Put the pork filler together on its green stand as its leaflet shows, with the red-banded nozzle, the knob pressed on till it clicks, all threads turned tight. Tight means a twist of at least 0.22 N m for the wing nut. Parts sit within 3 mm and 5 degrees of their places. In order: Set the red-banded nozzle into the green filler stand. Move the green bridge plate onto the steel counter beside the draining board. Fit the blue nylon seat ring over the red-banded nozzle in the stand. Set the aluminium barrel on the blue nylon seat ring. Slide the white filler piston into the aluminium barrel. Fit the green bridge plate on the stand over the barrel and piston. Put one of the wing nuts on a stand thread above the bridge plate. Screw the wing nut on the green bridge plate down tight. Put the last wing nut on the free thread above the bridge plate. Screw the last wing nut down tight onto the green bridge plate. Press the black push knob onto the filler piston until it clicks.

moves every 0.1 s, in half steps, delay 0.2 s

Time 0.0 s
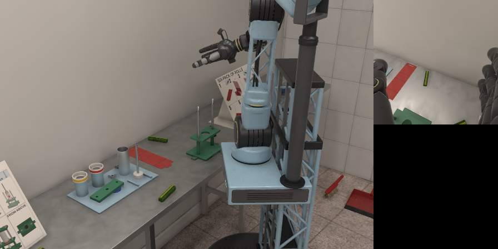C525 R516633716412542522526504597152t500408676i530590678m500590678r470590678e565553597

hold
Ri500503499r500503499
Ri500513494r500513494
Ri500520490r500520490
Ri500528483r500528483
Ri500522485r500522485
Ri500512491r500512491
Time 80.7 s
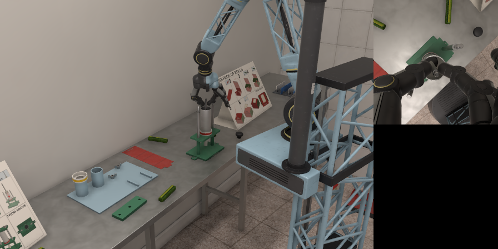C525 R521674686506593537599490510010t500481675i530595676m500515678r470595676e567522603

Rt500496500i500514491m500505500r500516489
R500498500t500499500i500512491m500502500r500513490
R500478500t500496500m500505500r500510492
R498454498t500493500i500506495m500508500
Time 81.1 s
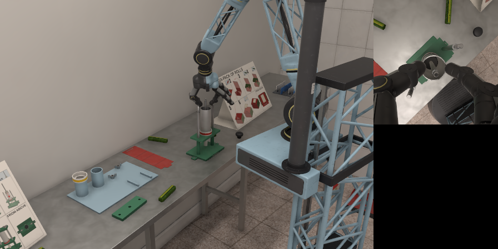C525 R521674686506593537599490510031t500472675i530616664m500526678r470617663e567522603

R494434489t500490500m500510500
R486426477498498500500t500488500m500511500r500501499
R469442453498492502500t500488500i500501499m500511500r500501499
R455468428495488505500t500488500m500512500
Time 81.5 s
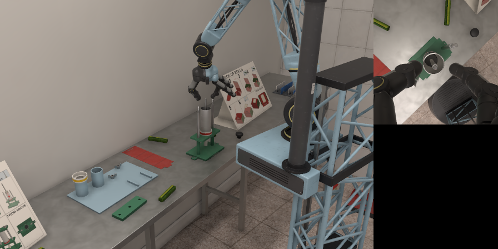C525 R520664684505593537599490511047t500464676i530624658m500534678r470624658e574520599

R443498407492482511500t500488500m500512500
R438516400491476515500t500487500m500512500
R437532398489472516500t500487500m500512500
R437542398489470516500t500487500m500512500
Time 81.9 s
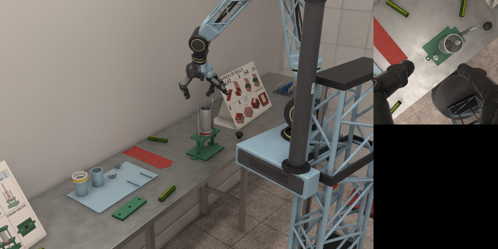C525 R509659668496594533598496521074t500451676i530625657m500548678r470625657e582518593

R437546398489470516500t500488500m500511500
R439546398489470516500t500488500m500511500
R438548400489470512500t500488500m500511500
R436548400492470509500t500488500m500512500
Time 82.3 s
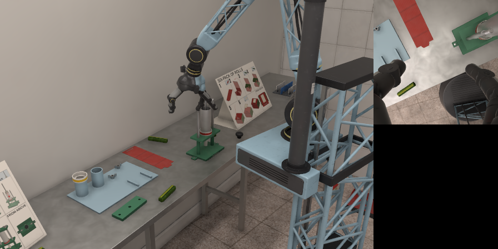C525 R495667646480595524591509541103t500436676i530625657m500562678r470625657e580518591

R435550397495472505500t500488500m500512500
R435548395498474502500t500489500m500511500
R438548402498476498500t500490501m500511500e429522496
R443546409501478496500t500486500m500511500e429524490
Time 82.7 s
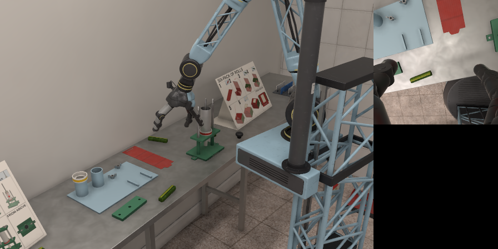C525 R483676628472595516581514557128t500425676i530625657m500575678r470625657e570520592

R444548413501480494500t500492501m500508500
R443552407504482493500t500496500
R439556404504482491500t500497499
R438558402504482489500
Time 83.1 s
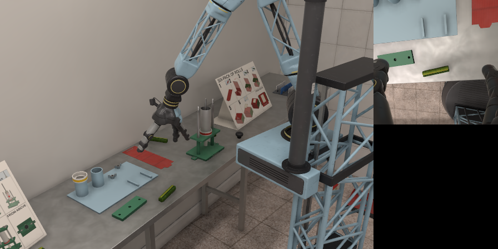C525 R468687606474596512570510570152t500410677i530625657m500590678r470625657e555525588

R438560404502482490500
R439562404502484490500
R442564411502486492500e420558462
R448570424501490496500e427560467
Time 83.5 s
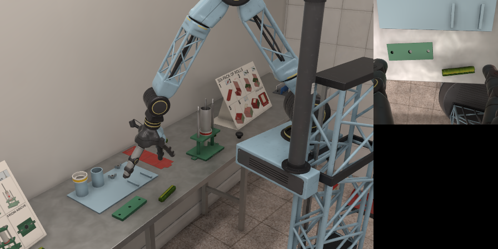C525 R455700585480597512561502579152t500407676i530625657m500591678r470625657e536535578

R461568449498494500500e438554473
R475554473498496502500e455542481
R488534489
R496516499
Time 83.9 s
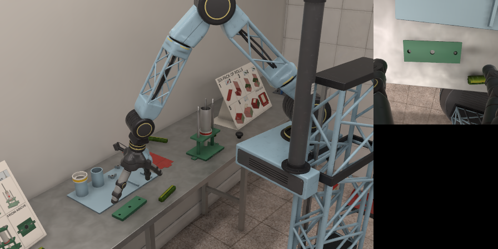C525 R444715571483598512556499583152t500407676i530625657m500591678r470625657e519547571

hold
hold
R500498502500500500500
hold
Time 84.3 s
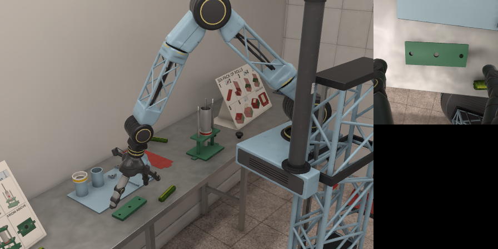C525 R443718571483598511555500583152t500407676i530625657m500591678r470625657e516551569

R500510502
R497530505
R495544507
R495548507e471534480
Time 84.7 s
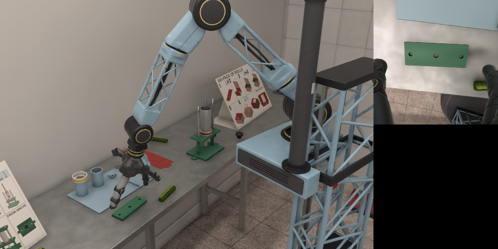C525 R443719571483598511555500583152t500407676i530625657m500591678r470625657e515551569

R497536505
R500518502
hold
hold
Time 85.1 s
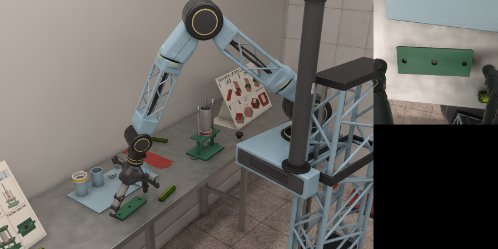C525 R442728572483598511555500583152t500407676i530625657m500591678r470625657e510558567

hold
R500502500
R500506502
R498510502
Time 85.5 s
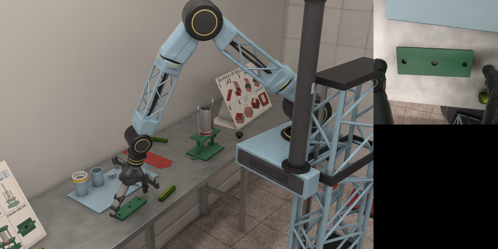C525 R442728572483598511555500583152t500407676i530625657m500591678r470625657e510558566

R498512502
R500510502
R500510502
R498510500
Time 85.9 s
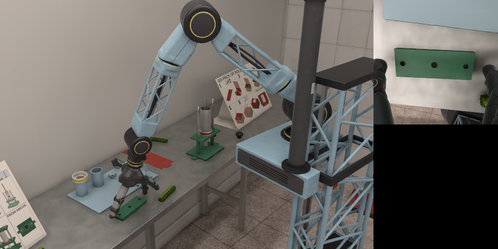C525 R442730573483598511555500583152t500407676i530625657m500591678r470625657e508560566

R498512500
R500512502
R500512502
R500510502
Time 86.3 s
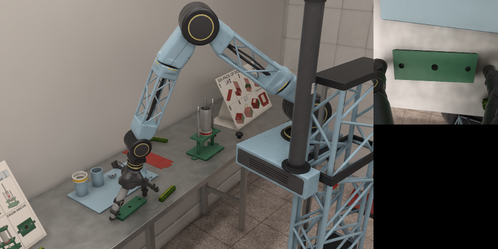C525 R441733573483598511555500584152t500407676i530625657m500591678r470625657e507561566

R500510502
R500500500
R502498500
hold
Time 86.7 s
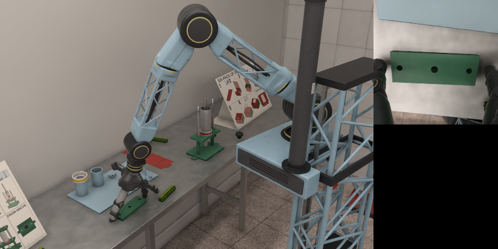C525 R441734573483598512555499583152t500407676i530625657m500591678r470625657e506563565

Rm500499500
hold
hold
Rt500502500m500498500
Rt500505500m500494500
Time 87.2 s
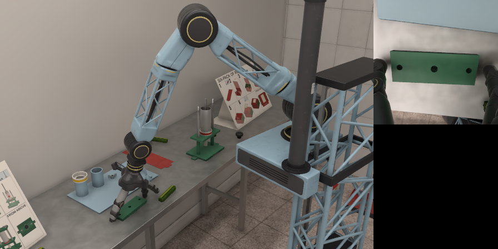C525 R441734573483598512555500584152t500407676i530625657m500591678r470625657e506563565

Rt500505500
Rt500505500m500494501
Rt500504500m500493501
Rt500504500m500493501
Rt500499500
Rm500494501
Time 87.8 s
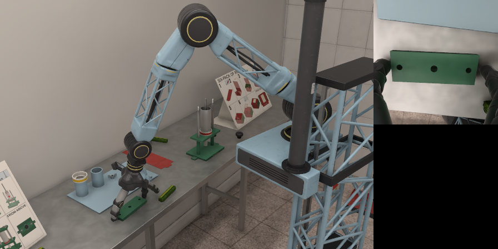C525 R441734573483598512555500584148t500414676i530625657m500585677r470625657e506563565

Rm500494501
Rm500493501
hold
Rm500494500
Rm500494501
Rt500503500m500496501
Rt500508502i500497503m500489503r500497503
Rt500514504i500493506m500479504r500493506
Rt500517504i500493506m500470504r500493506
Ri500492506r500492506
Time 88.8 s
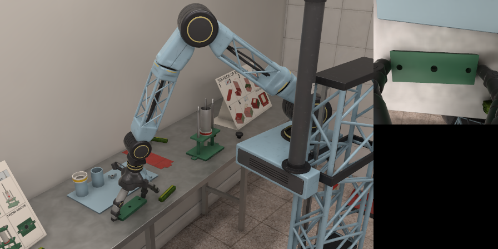C525 R442734573483598512555499583141t500415676i530624657m500579677r470624657e506563565

Rt500517503i500492506m500470503r500492506
Ri500492506r500492506
Ri500492505r500492505
R500502500i500492505r500492505
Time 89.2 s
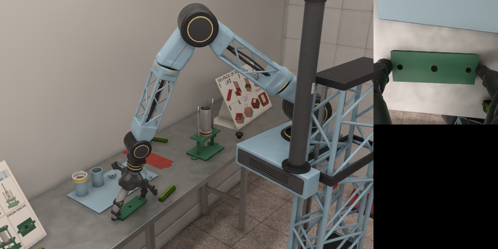C525 R442734573483598512555499583138t500416677i530615665m500578678r470615665e506562565

R500494502i500492505r500492505
R500484502i500492505r500492505
R501470504
R507458507
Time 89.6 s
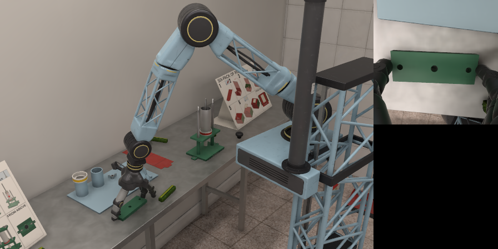C525 R442734573483598512555499584138t500416676i530605671m500577678r470605671e506562565

R514442523
R522426541500500502500
R538420565497500504500
R551422583497500505500
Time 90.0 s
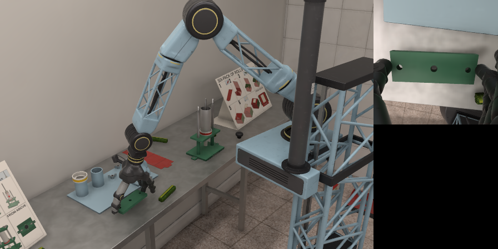C525 R443725575483598512555500583138t500416676i530600675m500577678r470600675e511556568

R557426593496500507500
R559428591498500508500
R562430590498500508500
R562430588498500508500
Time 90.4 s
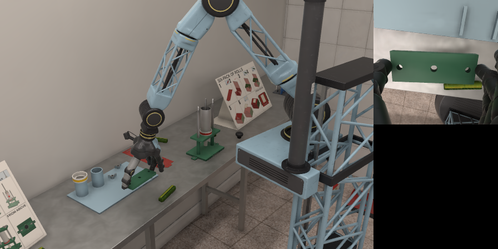C525 R453709591478597510555504583138t500416676i530600675m500577678r470600675e526541581

R564432590500502508500
R564434588503502507500e592456529
R564436586503502505500e590460510
R564436586504502503500e589464501
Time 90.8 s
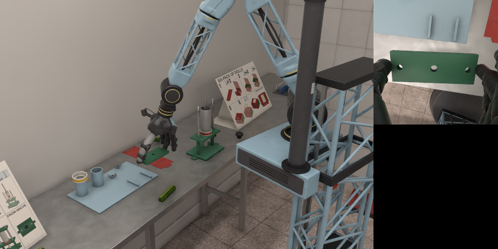C525 R466694610472596509555508583138t500416676i530599675m500577678r470600675e546529594

R566434587504504501500
R568434587507504497500
R568434587505504495500
R566436587504504493500
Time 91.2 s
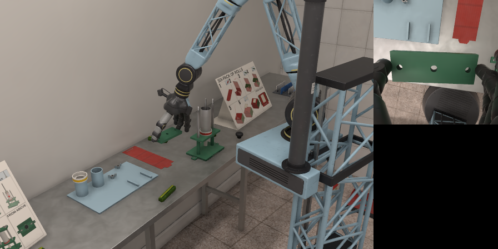C525 R480681628469594511556508583138t500416676i530599675m500577678r470600675e566522595

R568438589504504491500
R570442589502504488500
R574448590500504488500
R575454594498504489500
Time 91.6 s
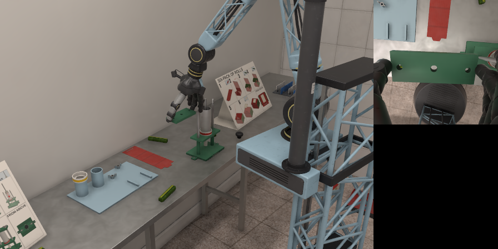C525 R495667646473595515558504581138t500416676i530599675m500577678r470600675e582517593

R579464595498504489500
R579472595498502491500
R573488584497502493500
R562504569497502495500
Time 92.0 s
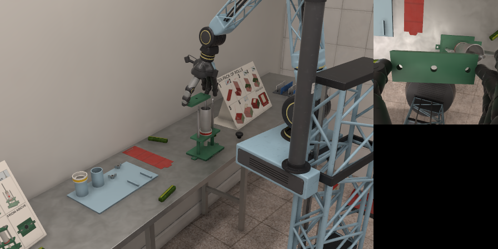C525 R512657665480597514560501580138t500416676i530599675m500577678r470600675e589516593

R542520545
R523530527t500519504m500472502
R510524512
hold
